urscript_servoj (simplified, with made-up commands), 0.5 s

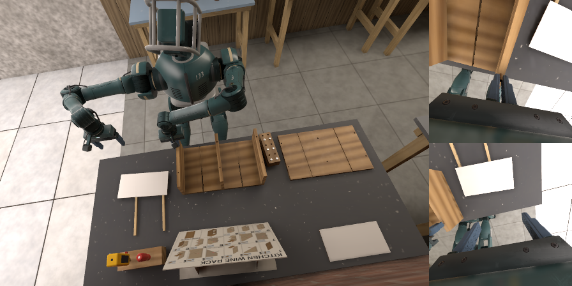R joints 123 78 -96 112 -72 111 38, 355 -374 279, 0 1 -100, -1 -100 -1, 89. L joints 112 -5 -103 94 -68 75 94, 334 -109 157, 0 0 -100, 1 -100 0, 6. Torso joints 351. Base. Camera 888 86 1105, -49 -1 -87, 14 99 -8
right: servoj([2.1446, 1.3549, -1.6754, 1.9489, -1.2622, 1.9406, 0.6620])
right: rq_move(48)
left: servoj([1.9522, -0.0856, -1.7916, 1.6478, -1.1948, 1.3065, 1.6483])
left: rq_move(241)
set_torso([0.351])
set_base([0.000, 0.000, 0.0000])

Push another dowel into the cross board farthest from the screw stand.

right: servoj([2.1420, 1.3519, -1.6772, 1.9412, -1.2640, 1.9394, 0.6567])
left: servoj([1.9153, -0.0993, -1.8312, 1.6445, -1.2320, 1.2682, 1.6549])
left: rq_move(255)
